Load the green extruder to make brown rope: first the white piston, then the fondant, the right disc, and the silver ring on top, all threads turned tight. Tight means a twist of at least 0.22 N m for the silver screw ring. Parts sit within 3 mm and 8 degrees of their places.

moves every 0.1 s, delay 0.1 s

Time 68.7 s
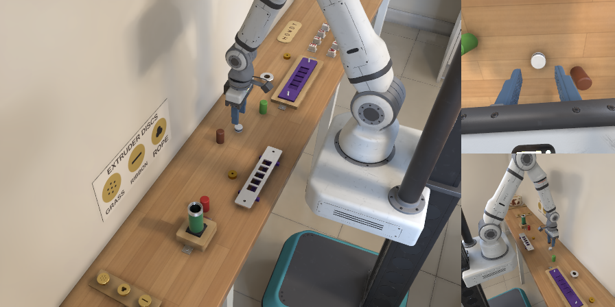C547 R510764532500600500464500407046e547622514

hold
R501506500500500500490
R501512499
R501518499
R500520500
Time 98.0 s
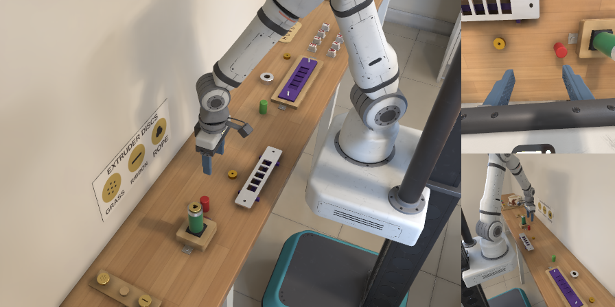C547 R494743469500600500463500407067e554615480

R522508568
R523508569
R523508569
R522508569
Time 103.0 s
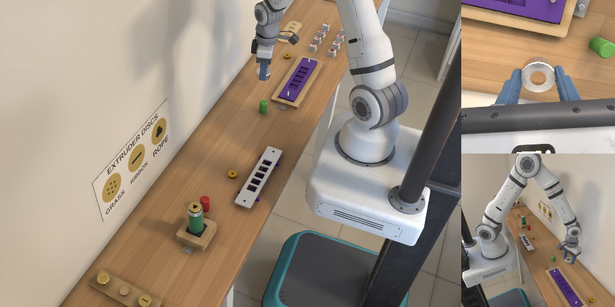C547 R529759577500600501491501400045e561625537

R478491435499463500500
R478491435499460500500
R478491434499458500500
R478491434499457500500
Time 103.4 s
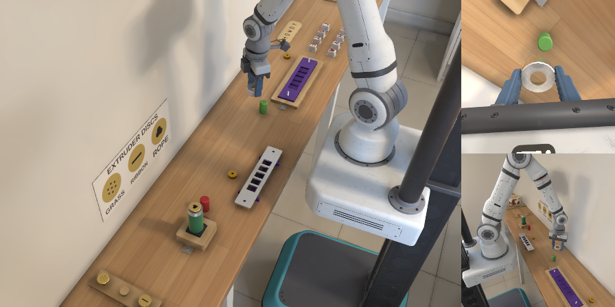C547 R521755551500600500543500409045e560618521

R478491434499455500500
R478491434499453500500
R478491434500451501500
R478491434500451501500
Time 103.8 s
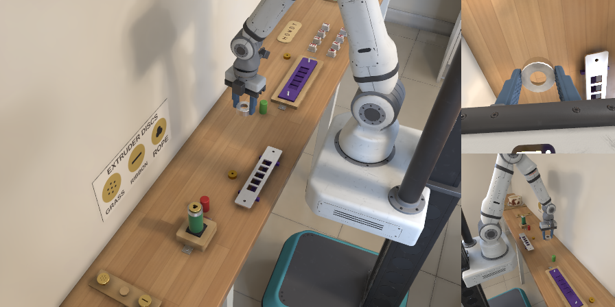C547 R514751527501600500584500446045e559614506

R478490434501450500500
R478490434501450500500
R478491435501451500500
R478491435502451499500
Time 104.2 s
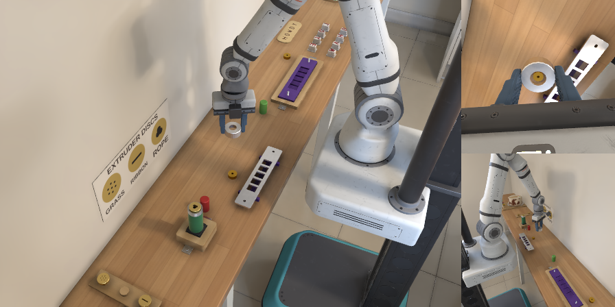C547 R504747497500600503598500522045e559613493

R478491435503452499500
R477490434503453499500
R477490434503455498500
R478490435503457498500
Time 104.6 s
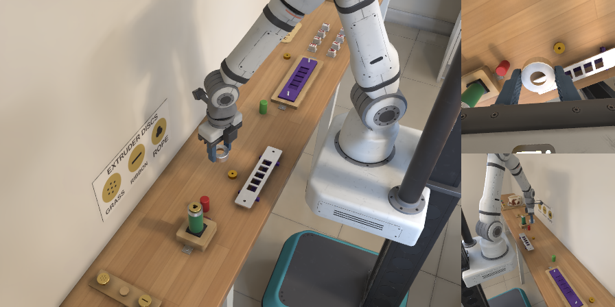C547 R496743471498600507563496578045e557614482

R478491434503460498500
R478492436503462497500
R479497441503464497500
R482502449502467497500
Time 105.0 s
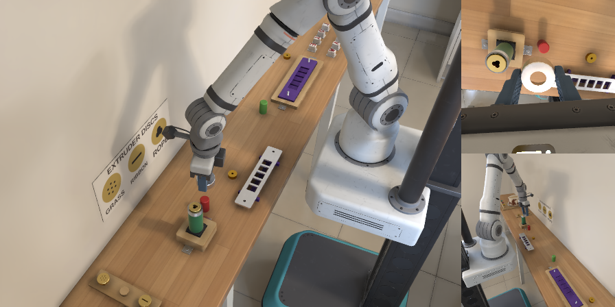C547 R487740445497599511511489599045e552617469

R488509466502472497500
R494513482502476498500
R497510494501486499500
R499504498500495500500
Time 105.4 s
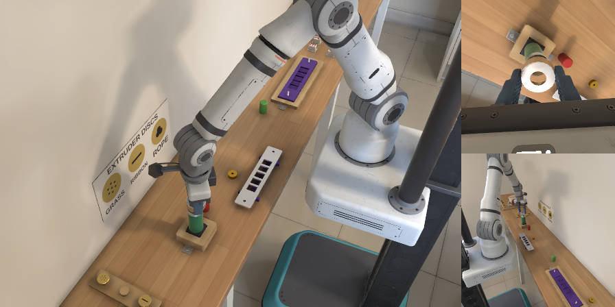C547 R483744432496599513472486595045e546623460

hold
R500500500500500500500
hold
R500502500
R500504500
R500505500
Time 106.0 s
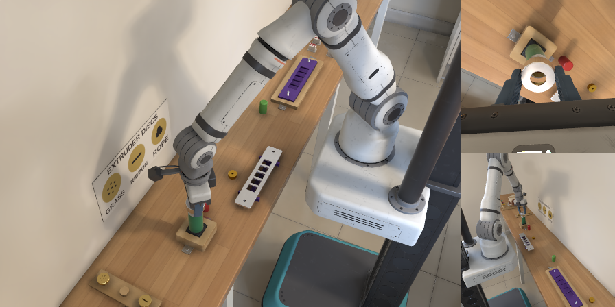C547 R483744432496599513471486595045e545624460

R500505501
R501504501
R500503501
R499501502
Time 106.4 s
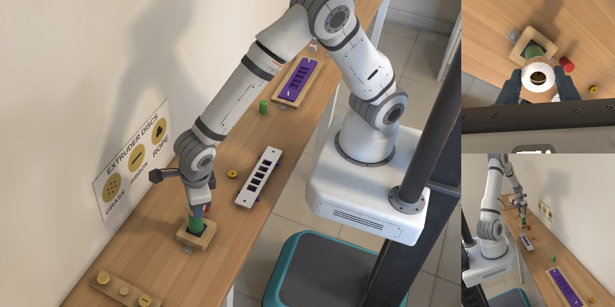C547 R483746432496599513471486595045e544625459

R499501503
R499501503
R500501502499500500500
R500502501495500499500
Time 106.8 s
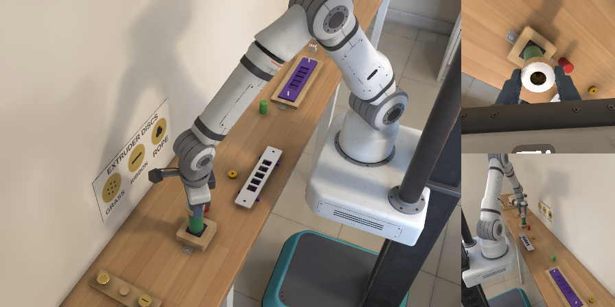C547 R483747433496599513471486595045e544625460

R500502500491500498500
R500502500491500497500
R500502499493500498500
R500502499496500499500
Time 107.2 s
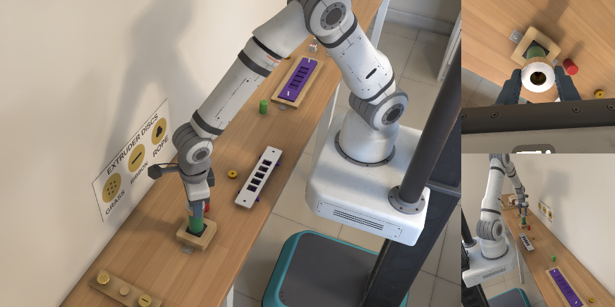C547 R483748433498600505471495596045e543624462

hold
R500500500
hold
R500500500500503500500
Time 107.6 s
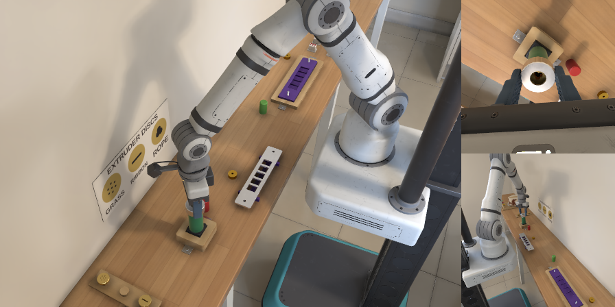C547 R483748433500600500471500596045e543624463

R500500500500517500500
R501501500499535499500
R500501500499550500500
R500501500500558500500
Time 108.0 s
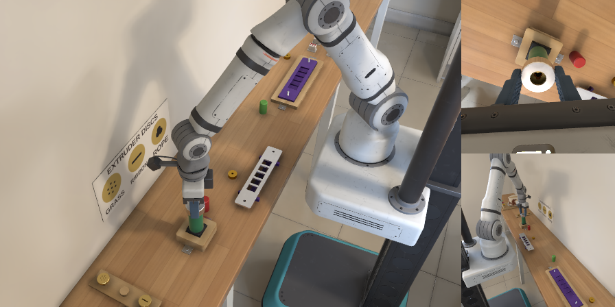C547 R483748433500600500503500600045e543624463

R500501499500561499500
R500501500499562499500
R500501500499562500500
R500501500500562500500
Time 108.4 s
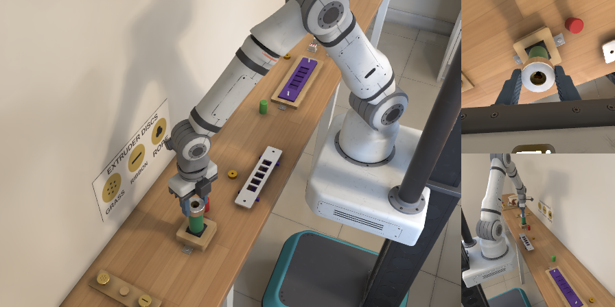C547 R483748433500600500571500571045e543624463

R500501500500562500500
R500501500500563500500
R500501500500563500500
R500501500500562500500
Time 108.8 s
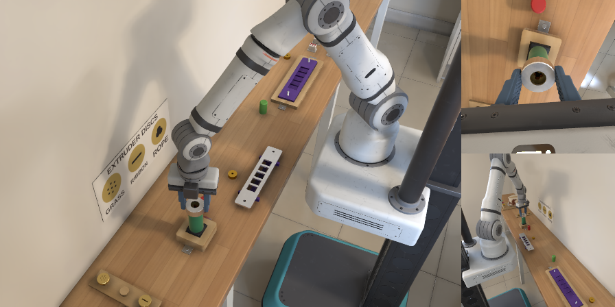C547 R483748433500600500598500479045e543624463

R500501500500562500500
R500501500500562500500
R500501500500562500500
R500501500500562500500
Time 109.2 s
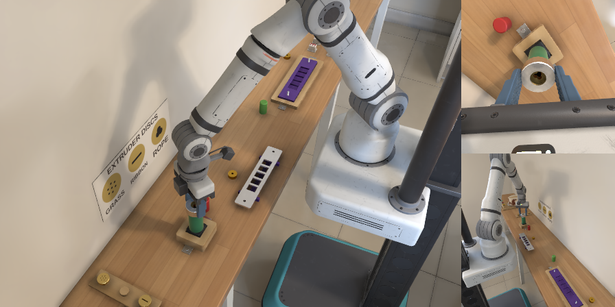C547 R483748433500600500546500411045e543624463

R500501500499563499500
R500501500499563499500
R500501500500562500500
R500501499500562500500
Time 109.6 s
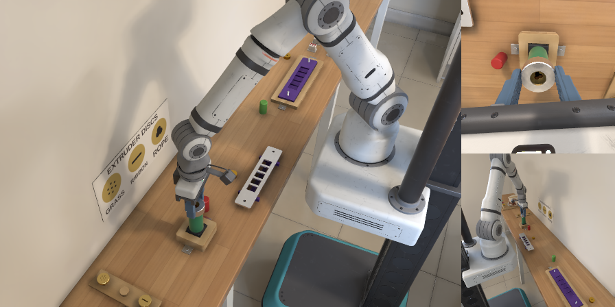C547 R483748433500600500460500408045e543624463

R500501500500562500500
R500501500499562500500
R500501500499562500500
R500501500500563500500
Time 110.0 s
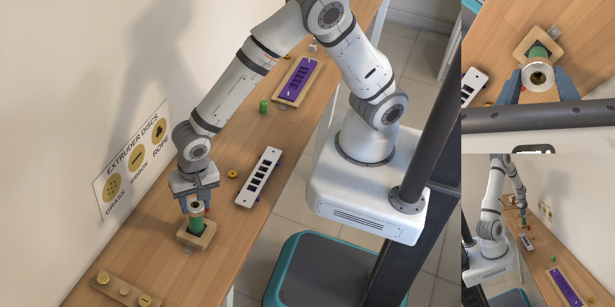C547 R483749433500600500404500472045e543624463

R500501500500563500500
R500501500500561500500
R500501500500555500500
R500501500500547500510
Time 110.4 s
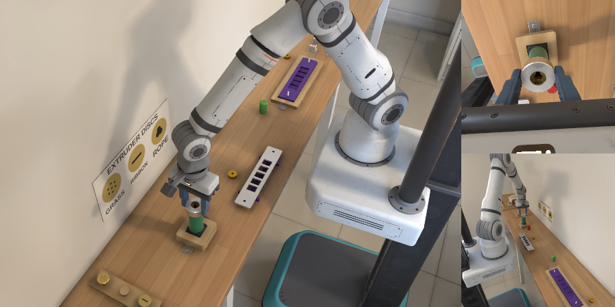C547 R483749433500600500417500556045e543625463

R500501500500530500509
R500501500500511500500
R500500500500487500500
R500499500500467500500
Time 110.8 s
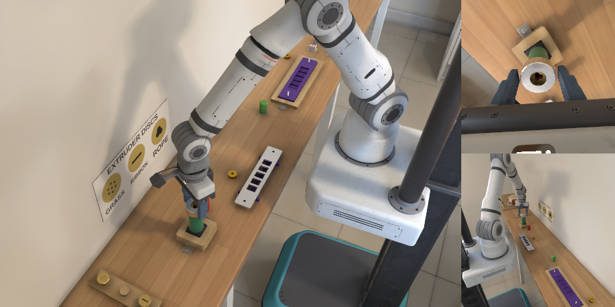C547 R483749433500600500440500580054e542625463

R500499500500453500500
R500500500500445500500
R500500500500442500500
R500500500500441500500
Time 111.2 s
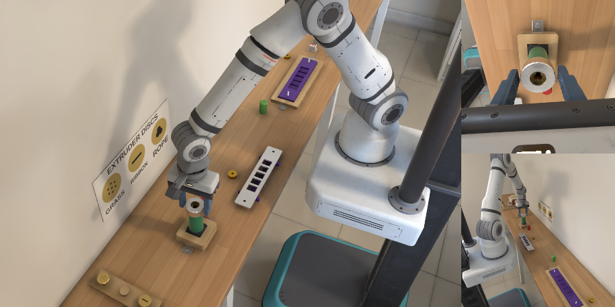C547 R483749433500600500403500524054e542625463

R500499500500441500500
R500500500500440500500
R500500500500440500500
R500500500500441500500
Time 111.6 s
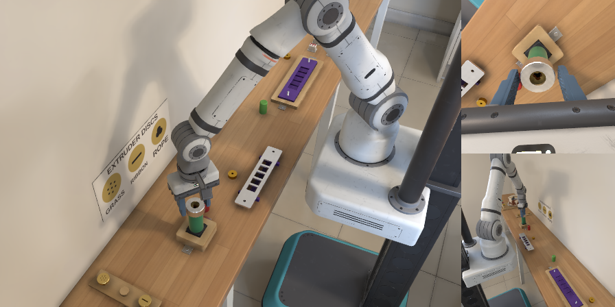C547 R483749433500600500418500443054e542625463

R500499500500441500500
R500499500500441500500
R500500500500441500500
R501500500500441500500
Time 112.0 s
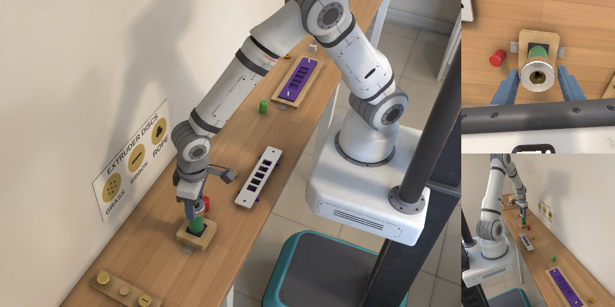C547 R483749433500600500487500401054e542625463

R501500500500441500500
R500500500500441500500
R500500500500441500500
R500500500500441500500
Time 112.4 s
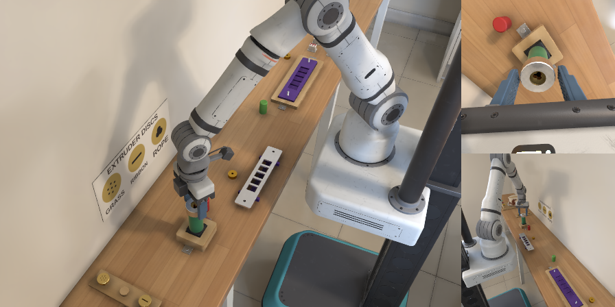C547 R483749433500600500565500424054e542625463

R500500500500441501500
R500500500500441501500
R500500500500440500500
R500499500500442500500
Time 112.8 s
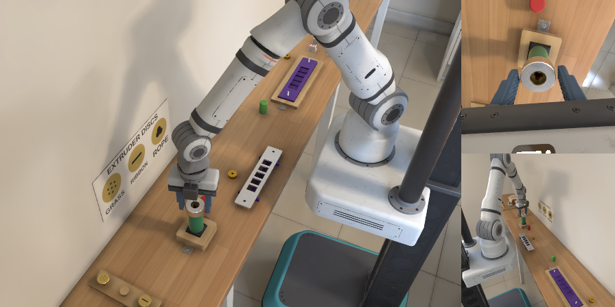C547 R483749433500600500600500498054e542625463

R500499500500447500500
R500500501500456500481
R500500500500473500500
R500500500
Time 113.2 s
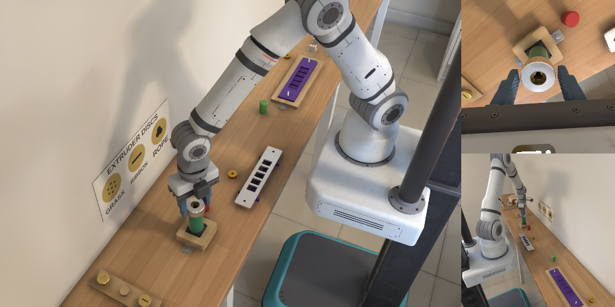C547 R483749433500600500578500562054e542625463

hold
hold
hold
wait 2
R500500500500517500500
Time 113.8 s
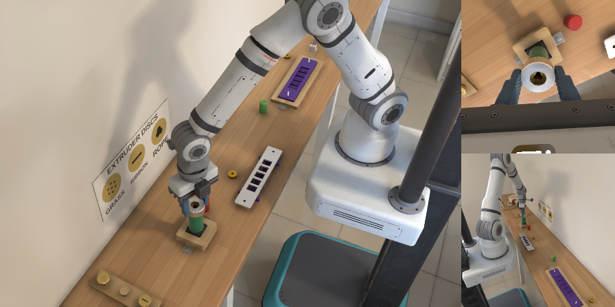C547 R483749433500600500576500565046e542625463

R500500500500535500500
R500500500500548500500
R500500500500554500500
R500500500500558500500
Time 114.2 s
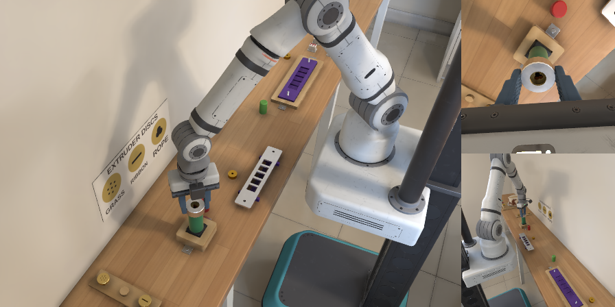C547 R483749433500600500598500520046e542625463

R500500500500559499500
R500500500500559499500
R500500500500559500500
R500500500500559500500
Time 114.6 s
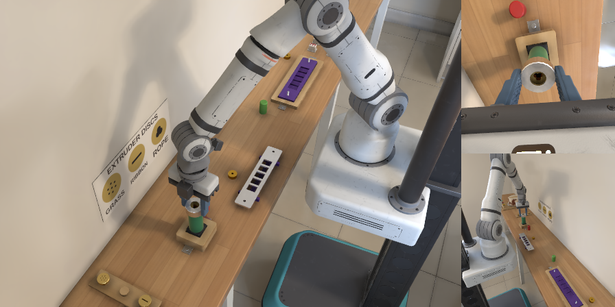C547 R483749433500600500581500441046e542625463

R500500500499559500500
R500500500499559499500
R500500500499559499500
R500500499499559500500
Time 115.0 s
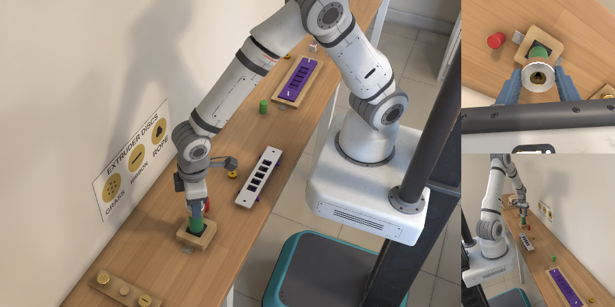C547 R483749433500600500510500401046e542625463

R500500499500559500500
R500500499499559500500
R500500500499559500500
R500500500499559500500
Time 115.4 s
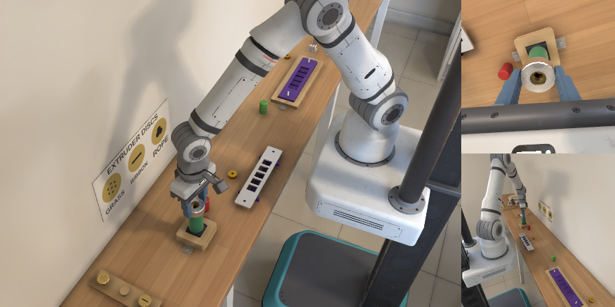C547 R483749433500600501433501426046e542625463

R500500500499559500500
R500500500499559500500
R500500500499559500500
R500500500500559500500
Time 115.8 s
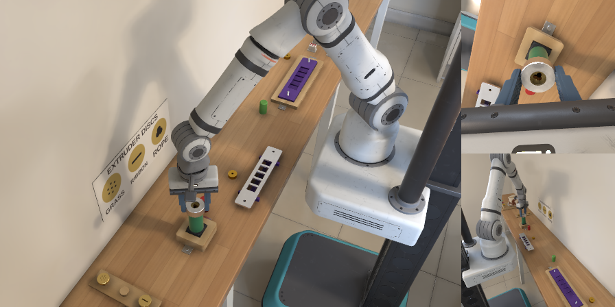C547 R483749433500600500400500500046e542625463

R500500500500557500500
R500500500500552500500
R500500500500544500510
R500500500500528500508
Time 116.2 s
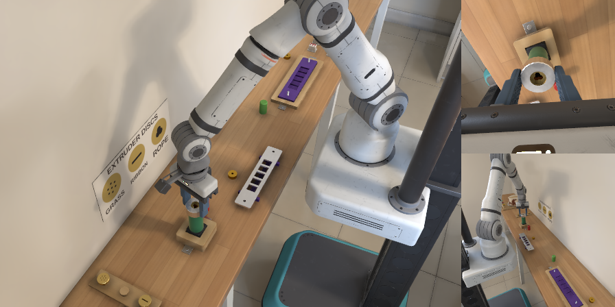C547 R483749433500600500428500570046e542625463

hold
R500500500500487500500
R500499500500467500500
R500499500500452501500
